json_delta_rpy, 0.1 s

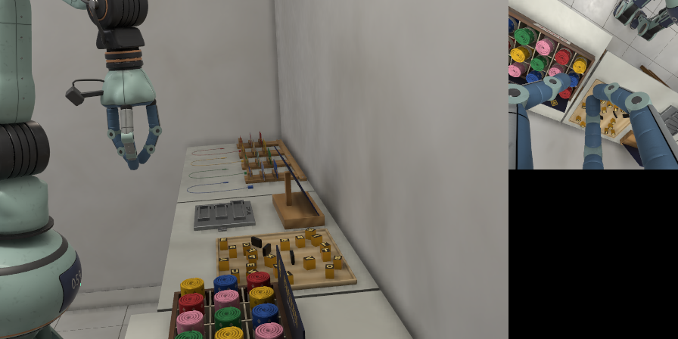R 263 -224 1126, 0 0 -100, 0 100 0, 20, tips 0 -37 146, 8 4 147, -8 4 147. Base. Camera 404 -1138 1326, 6 96 -25, 99 -8 -6

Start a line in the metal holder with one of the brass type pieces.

{"arm": {"position": {"x": 5.2, "y": 5.3, "z": -5.0}, "rotation": {"roll": 0.0, "pitch": 0.0, "yaw": 0.3}}}
